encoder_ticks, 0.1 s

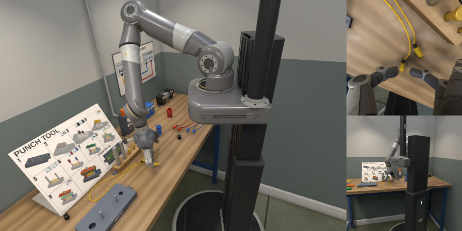R joints 27 61 38 135 98 -40 2, 348 70 37, -12 -2 -99, 16 -99 0, 25, tips 0 -26 158, 30 125 157, 0 23 160, -30 122 159. Torso joints 960. Base. Camera 142 784 693, 11 -86 -50, -99 -9 -6
2355,2747,2479,3581,3159,1596,2070,25,0,-26,158,30,125,157,0,23,160,-30,122,159,960,0,0,2048

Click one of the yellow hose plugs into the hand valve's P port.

2341,2768,2467,3571,3132,1589,2045,26,0,-26,157,30,126,157,0,23,159,-30,126,156,960,0,0,2048
